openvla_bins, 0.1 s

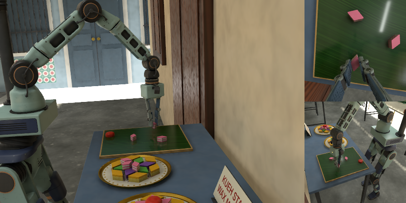R 9 96 1543, 5 97 22, -86 16 -49, 21. Base. Camera 524, -5 -97 -24

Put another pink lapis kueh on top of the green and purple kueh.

127 126 116 128 118 126 38 128 128 128
